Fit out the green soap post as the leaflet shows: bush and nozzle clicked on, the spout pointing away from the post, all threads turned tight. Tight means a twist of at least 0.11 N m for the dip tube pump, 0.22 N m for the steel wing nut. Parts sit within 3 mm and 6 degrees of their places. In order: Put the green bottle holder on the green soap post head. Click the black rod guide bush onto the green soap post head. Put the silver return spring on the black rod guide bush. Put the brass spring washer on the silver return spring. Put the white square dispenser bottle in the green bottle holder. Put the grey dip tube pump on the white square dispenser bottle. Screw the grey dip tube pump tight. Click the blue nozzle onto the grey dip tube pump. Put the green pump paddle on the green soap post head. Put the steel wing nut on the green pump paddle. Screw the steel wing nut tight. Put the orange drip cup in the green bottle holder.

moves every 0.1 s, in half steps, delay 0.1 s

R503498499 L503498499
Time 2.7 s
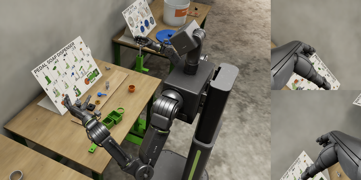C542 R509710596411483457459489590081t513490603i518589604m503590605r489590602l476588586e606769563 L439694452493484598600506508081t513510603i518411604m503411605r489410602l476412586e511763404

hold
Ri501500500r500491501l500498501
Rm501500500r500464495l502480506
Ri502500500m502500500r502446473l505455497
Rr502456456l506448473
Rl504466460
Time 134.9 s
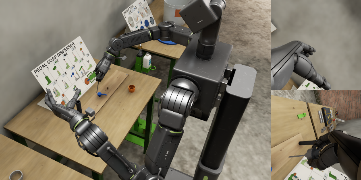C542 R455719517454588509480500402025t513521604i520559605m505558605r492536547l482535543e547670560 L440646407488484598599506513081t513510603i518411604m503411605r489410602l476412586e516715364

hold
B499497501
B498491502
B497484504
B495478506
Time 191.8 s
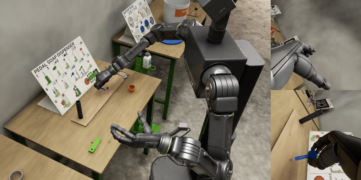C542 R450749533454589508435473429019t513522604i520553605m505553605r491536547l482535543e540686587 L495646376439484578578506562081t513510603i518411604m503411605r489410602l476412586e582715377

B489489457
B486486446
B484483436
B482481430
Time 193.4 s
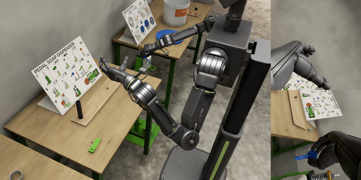C542 R520749615464589530408473471019t513522604i520553605m505553605r491536547l482535543e625686616 L480646457487484598599506514081t513510603i518411604m503411605r489410602l476412586e556715414

hold
hold
hold
hold
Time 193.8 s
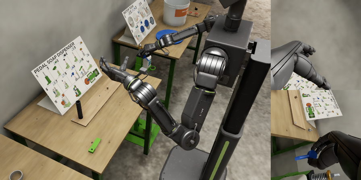C542 R521749615464589530408473471019t513522604i520553605m505553605r491536547l482535543e625686616 L481646457487484598599506514081t513510603i518411604m503411605r489410602l476412586e556715414

R501484503497500496500
R504466509494498490500
R505438519490496481500
R509418530485496473500
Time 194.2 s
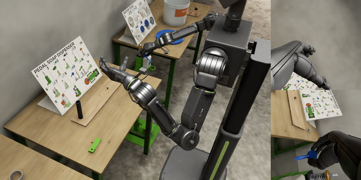C542 R520747615466590529408474471019t513522604i520553605m505553605r491536547l482535543e625684618 L480646457487484598599506514081t513510603i518411604m503411605r489410602l476412586e556715414

R513410542482496467500
R518416554478496465500
R523452565477494464500
R523494570477494464500
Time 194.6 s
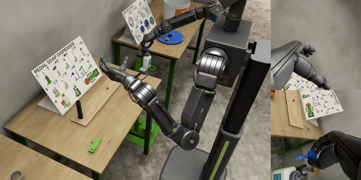C542 R523735621481596520405487471019t513522604i520553605m505553605r491536547l482535543e621667623 L480646457487484598599506515081t513510603i518411604m503411605r489410602l476412586e556715414

R519528561480494470500
R514546544485496478500
R509548525491498488500
R507542513
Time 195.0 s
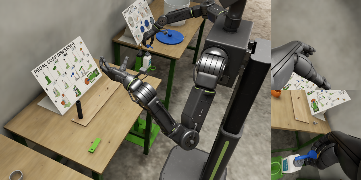C542 R526738632499600508405501469019t513522604i520553605m505553605r491536547l482535543e616666623 L480646457487484598599506514081t513510603i518411604m503411605r489410602l476412586e556715414

R505526503499500497500
hold
hold
hold
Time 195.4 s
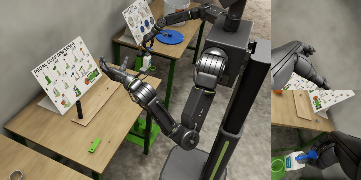C542 R527742633500600506405502469019t513522604i520553605m505553605r491536547l482535543e614669622 L481646457487484598599506514081t513510603i518411604m503411605r489410602l476412586e556715414

hold
R500502500
R500506500499498502500
R500508500
R500508500
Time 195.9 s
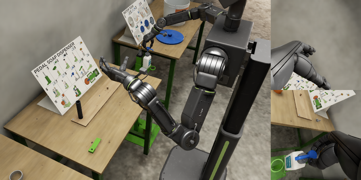C542 R527743633500600506405502468019t513522604i520553605m505553605r491536547l482535543e614669622 L480646457487484598599506514081t513510603i518411604m503411605r489410602l476412586e556715414

hold
R502502501
hold
R500500500t500515496
R499500497
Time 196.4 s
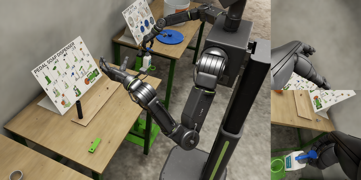C542 R527744633500600506405502468019t513522604i520553605m505553605r491536547l482535543e613670622 L480646457487484598599506514081t513510603i518411604m503411605r489410602l476412586e556715414

hold
R500500496
R503500495
R505500496
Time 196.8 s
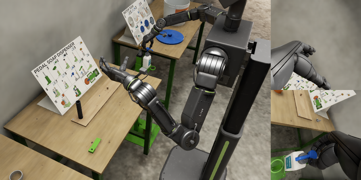C542 R526744633500600506405502468019t512522604i520553605m505553605r491536547l482535543e613670622 L480646457487484598599506514081t513510603i518411604m503411605r489410602l476412586e556715414

R505500498
R506500501
R503502502
R502502501
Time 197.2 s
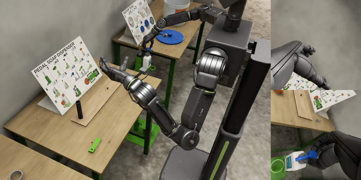C542 R527744633500600506405502468019t512522604i520553605m505553605r491536547l482535543e613670622 L480646457487484598599506514081t513510603i518411604m503411605r489410602l476412586e556715414

R500504500
R500504500
R501506498
R501506498
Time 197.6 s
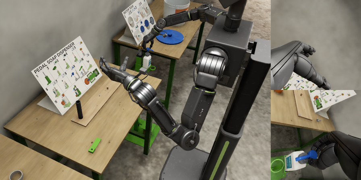C542 R527745633500600506405502468019t512522604i520553605m505553605r491536547l482535543e613670622 L480646457487484598599506514081t513510603i518411604m503411605r489410602l476412586e556715414

hold
hold
hold
Rt503522493i499488496m500489495
Rt504525491i498487495m500488494
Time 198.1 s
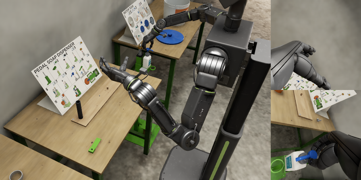C542 R527745633500600506405502468018t512522604i520553605m505553605r491536547l482535543e613670621 L480646457487484598599506514081t513510603i518411604m503411605r489410602l476412586e556715414

R503508499t504527490i498486495m500487494
R503512499
R503514499
R503516499
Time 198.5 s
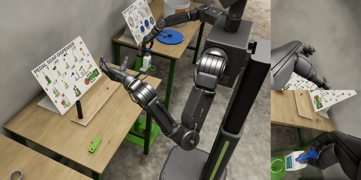C542 R527746633500600506405502468017t512522604i520552605m505553605r491536547l482535543e613671621 L481646457487484598599506514081t513510603i518411604m503411605r489410602l476412586e556715414

R503520499
R502522501
hold
hold
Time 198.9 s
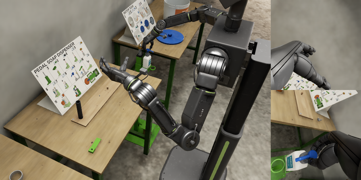C542 R527747633500600506405502468017t512522604i520552605m505552605r491536547l482535543e612672621 L481646457487484598599506514081t513510603i518411604m503411605r489410602l476412586e556715414

R503504499
R503498499
R503498499t505527490
hold
hold
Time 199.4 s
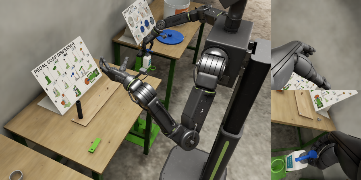C542 R526747633500600506405502468018t512522604i520552605m505553605r491536547l482535543e612672621 L480646457487484598599506514081t513510603i518411604m503411605r489410602l476412586e556715414

hold
R503500499501504503500
R503500499501508503500
R503500499501510503500
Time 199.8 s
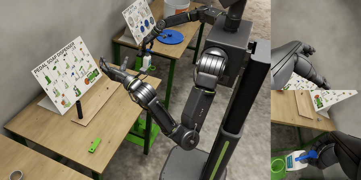C542 R527747633500600506405502468018t513522604i521552605m505553605r491536547l482535543e613671621 L480646457487484598599506514081t513510603i518411604m503411605r489410602l476412586e556715414

R503500499499510502500
R503500499499508502500
hold
hold
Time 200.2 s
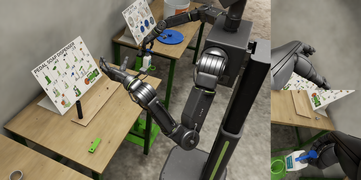C542 R527747633499600506404500473018t513522604i521552605m506553605r491536547l482535543e614671622 L480646457487484598599506514081t513510603i518411604m503411605r489410602l476412586e556715414

hold
hold
Rt503514496i498493498m499493497
Rt499500500i500499500m500499500
Rt500499500i500501500m500501500
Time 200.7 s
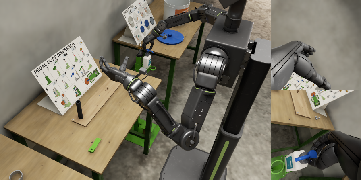C542 R527747633498600506403500474018t513522604i520552605m505553605r491536547l482535543e614671622 L480646457487484598599506514081t513510603i518411604m503411605r489410602l476412586e556715414

Rt500499500i500502500m501502500
Rt500499500i500502500m500503500
Rt500498500i500503500m500503500
Rt500492500i500510500m500510500r500500501l500499502
R501498498t500493500r500498505
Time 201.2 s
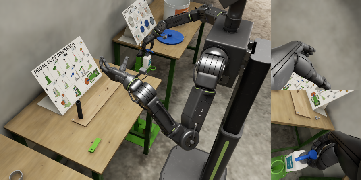C542 R527747633499600506403500474024t512519604i521555606m505556605r491536547l482535543e614671622 L480646457487484598599506514081t513510603i518411604m503411605r489410602l476412586e556715414

Rt500496500l501498505
Ri499502500m500502500r500499503l500499503
Rr500500502l500500503
Rr500500502l500500501
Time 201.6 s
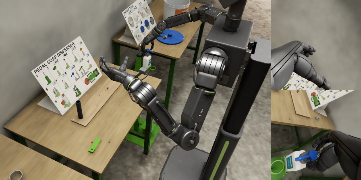C542 R527747633499600506403500474039t512514604i520565606m506565605r491534552l482533547e614671622 L480646457487484598599506514081t513510603i518411604m503411605r489410602l476412586e556715414

Rl500500501
Rr500500502l500500501
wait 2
R501478498r500500501l501500501
R503456495
R502436488502498501500
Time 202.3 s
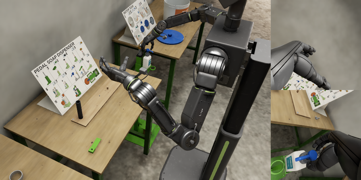C542 R527747633498600506403500474038t512514604i520564606m506565605r491534555l481534549e614671622 L480646457487484598599506514081t513510603i518411604m503411605r489410602l476412586e556715414

R504430481504496505500l500499500e524458511
R503436474511488513500e529466509
R507448472519480520500
R506456464525474525500
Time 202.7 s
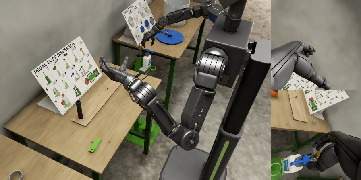C542 R527736631496600509404498472038t512514604i520564606m506565605r491534556l482533550e618665623 L480646457487484598599506514081t513510603i518411604m503411605r489410602l476412586e556715414

R506456460527470529500
R506456456527470529500
R507458451527470529500
R508462445527466526500
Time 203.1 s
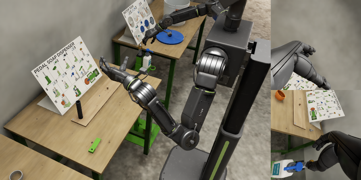C542 R527730626481596520409491459038t512514604i520564606m506565605r491534556l482533550e625662624 L480646457487484598599506514081t513510603i518411604m503411605r489410602l476412586e556715414

R506468435522464522500
R506478423517458511500
R506490412512454502500
R505508409510450499500
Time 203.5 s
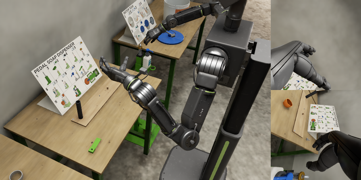C542 R527723616462588528422487438038t512514604i520564606m506565605r491534556l482533550e630661624 L481646457487484598599506514081t513510603i518411604m503411605r489410602l476412586e556715414

R503528412511450497500
R504548420510448499500
R505562425510450499500
R505570434509452500500
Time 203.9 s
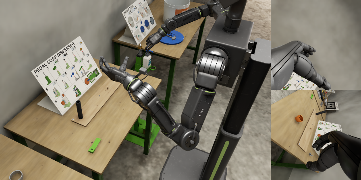C542 R527727602456587523443492419038t512514604i520564606m506565605r491534556l482533550e626663624 L480646457487484598599506514081t513510603i518411604m503411605r489410602l476412586e556715414

R504570443509456500500e459536491
R502558455508466502500
R502542467506474501500
R504526481
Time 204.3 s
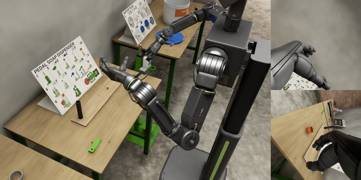C542 R527738592451586515465497407038t512514604i520564606m506565605r491534556l482533550e620669623 L480646457487484598599506514081t513510603i518411604m503411605r489410602l476412586e556715414

hold
hold
hold
hold
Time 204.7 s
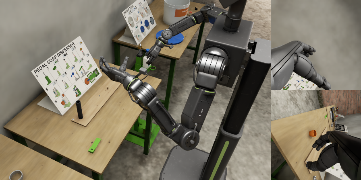C542 R527741589450586513471498404038t512514604i520564606m506565605r491534556l482533550e619671622 L480646457487484598599506514081t513510603i518411604m503411605r489410602l476412586e556715414

B500501503
B502503513
B504506528
B505509543
B506513554
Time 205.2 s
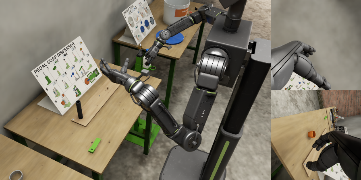C542 R524741587450586512473498404038t512514604i520564606m506565605r491534556l482533550e612671621 L481646454484484597598506517081t513510603i518411604m503411605r489410602l476412586e558715411

B507515564
B508516570
B508517574
B508517574
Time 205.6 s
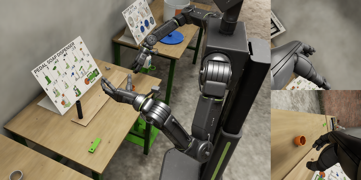C542 R505741566449586503490498401038t512514604i520564606m506565605r491534556l482533550e584671614 L484646427468484593594506533081t513510603i518411604m503411605r489410602l476412586e569715398

B508516570
B507514563
B506512554
B505510543
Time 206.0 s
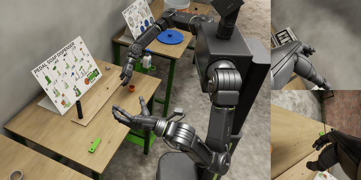C542 R484741532449586492513498401038t512514604i520564606m506565605r491534556l482533550e554671600 L497646392447484583584506554081t513510603i518411604m503411605r489410602l476412586e584715385

B504507529
B502503514
B503500508
R503500504 B508498516
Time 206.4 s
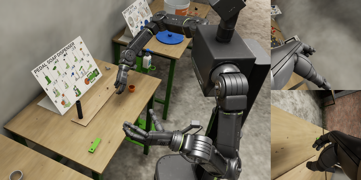C542 R478741517450586487522498403038t512514604i520564606m506565605r491534556l482533550e541671591 L504646378440484578578506562081t513510603i518411604m503411605r489410602l476412586e591715380

B514497531
B521496546
B527495557
B531494566
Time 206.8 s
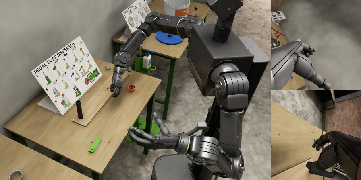C542 R471741507451586482531498405038t512514604i520564606m506565605r491534556l482533550e526671586 L508646372433484573573506568081t513510603i518411604m503411605r489410602l476412586e594714380

B533494571
B534494574
B533495573
B532495569
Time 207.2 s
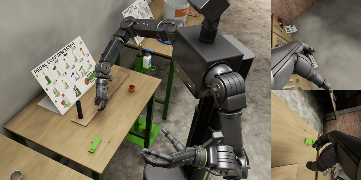C542 R453741480456586473550498413038t512514604i520564606m506565605r491534556l482533550e492671568 L517646355420484557557506582081t513510603i518411604m503411605r489410602l476412586e600714381

B529495561
B524495551
B518497539
B511498526
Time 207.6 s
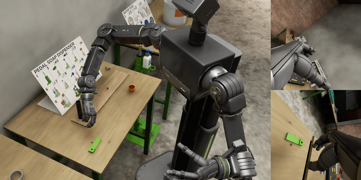C542 R443741455461586466563498423038t512514604i520564606m506565605r491534556l482533550e465671547 L527646343411484543543506590081t513510603i518411604m503411605r489410602l476412586e606715383

hold
hold
hold
hold
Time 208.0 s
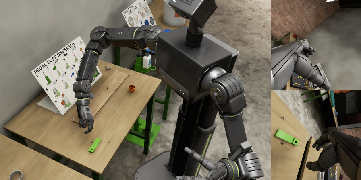C542 R441741445464586464568498427038t512514604i520564606m506565605r491534556l482533550e459671541 L532646339409484537537506593081t513510603i518411604m503411605r489410602l476412586e607715383

hold
hold
hold
hold
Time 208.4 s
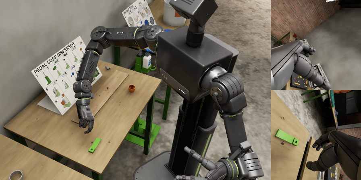C542 R441741446464586464568498427038t512514604i520564606m506565605r491534556l482533550e459671541 L532646339409484538537506593081t513510603i518411604m503411605r489410602l476412586e607715383

hold
R507504499503494499500t500499500i500501500m500501500
R512512495505486498500
R520524488510476494500
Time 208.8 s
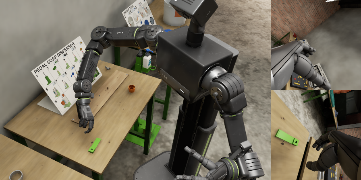C542 R442741446464586464568498427039t512514604i520564606m506565605r491534556l482533550e459671541 L533646339409484538537506593081t513510603i518411604m503411605r489410602l476412586e607715383

R527530485513466493500
R533536482514460492500
R536538481517456491500
R536536481517458491500
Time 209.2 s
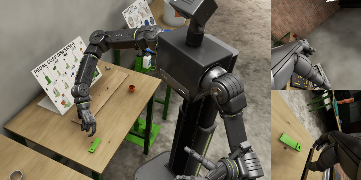C542 R445746443473589464579500439040t512513604i520565606m506566605r491534556l482533550e458675535 L532646339409484537537506593081t513510603i518411604m503411605r489410602l476412586e607715383

R532532484516462493500
R526526487512470495500
R519518490507478495500
R512510495504486497500
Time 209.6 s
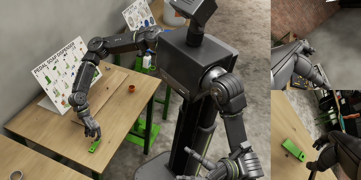C542 R451752440484593467591500458040t512513604i520565606m506566605r491534556l482533550e456679526 L532646339409484537537506593081t513510603i518411604m503411605r489410602l476412586e607715383

hold
hold
hold
R497518496502500501500
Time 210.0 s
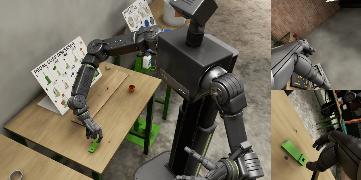C542 R452753440488594468593500464040t512513604i520565606m506566605r491534556l482533550e456680523 L532646339409484538537506593081t513510603i518411604m503411605r489410602l476412586e607715383

R495538488e501518469
R494556483e505528457
R493564480e508534452
R494560483
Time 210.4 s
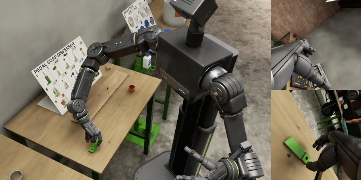C542 R451760438488594468593500464040t512513604i520565606m506566605r491534556l482533550e456682519 L532646339409484537537506593081t513510603i518411604m503411605r489410602l476412586e607715383

R494550485500500500500
R498530492
hold
R500504500
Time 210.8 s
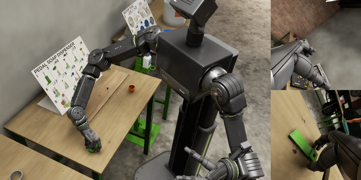C542 R450767435488594468593500464040t512513604i520565606m506566605r491534556l482533550e458687513 L532646339409484537537506593081t513510603i518411604m503411605r489410602l476412586e607715383

hold
hold
hold
Rt500505500i500495500m500495500
hold
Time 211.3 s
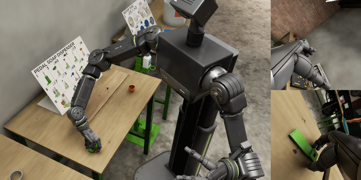C542 R450767435488594468593500464040t512513604i520565605m506566605r491534556l482533550e458688513 L533646339409484538537506593081t513510603i518411604m503411605r489410602l476412586e607715383

Rt500505500m500495500
Rt500505500i500494500m500495500
Ri500494500m500495500
Rt500504500i500494500m500495500
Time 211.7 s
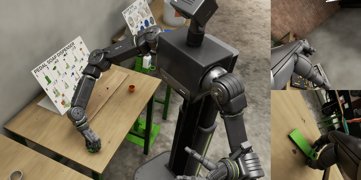C542 R451767435488594468593499464031t512518604i520563606m506560605r491534556l482533550e458688513 L533646339409484538537506593081t513510603i518411604m503411605r489410602l476412586e607715383

Rt500504500i500493499m500495500
Rt501500500i500492499m499500500
Rt500499500
Ri501495500
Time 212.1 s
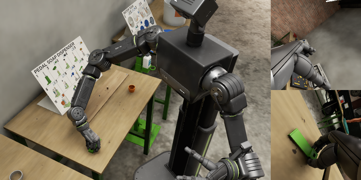C542 R451767435488594468593500464024t512520605i519557605m505557606r491534556l482533550e458688512 L533646339409484538537506593081t513510603i518411604m503411605r489410602l476412586e607715383

Rt500507499i500498500m500496499
Rt501515496i500494498m500492497r500500498l501501499
Rt502523493i499490497m500489496l501500498
Rt502523492i499488496m500489495r500500497
R500492504m500488496l500500498
R497474505t502521493r500500498l501500498
